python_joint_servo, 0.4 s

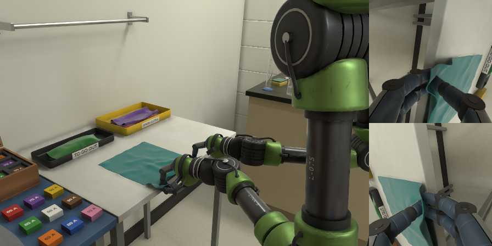R joints -31 -22 115 -77 -35 -98, 494 -104 11, 71 0 -71, -70 9 -71, 0, tips 0 -12 143, 12 -3 144, -12 -3 144. L joints -35 -20 113 -77 -39 -98, 494 79 11, 71 -1 -71, 71 9 70, 0, tips 0 6 146, 12 -2 147, -12 -3 147. Torso joints 610. Base. Camera -16 733 549, 52 -77 -37, -82 -57 2
right.servo_j([-0.544, -0.380, 2.000, -1.352, -0.617, -1.719])
right.gripper.move(0.000)
right.move_thumb(0.000, -0.012, 0.143)
right.move_index(0.012, -0.003, 0.144)
right.move_middle(-0.012, -0.003, 0.144)
left.servo_j([-0.618, -0.346, 1.979, -1.351, -0.684, -1.714])
left.gripper.move(0.000)
left.move_thumb(0.000, 0.006, 0.146)
left.move_index(0.012, -0.002, 0.147)
left.move_middle(-0.012, -0.003, 0.147)
torso.move(0.610)
base.move(0.000, 0.000, 0.000)

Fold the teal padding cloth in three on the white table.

right.servo_j([-0.607, -0.444, 2.055, -1.382, -0.678, -1.684])
right.move_thumb(0.000, 0.012, 0.129)
right.move_index(0.012, -0.022, 0.132)
right.move_middle(-0.012, -0.022, 0.132)
left.servo_j([-0.687, -0.409, 2.036, -1.378, -0.750, -1.684])
left.move_thumb(0.000, -0.025, 0.126)
left.move_index(0.012, 0.022, 0.133)
left.move_middle(-0.012, 0.021, 0.133)
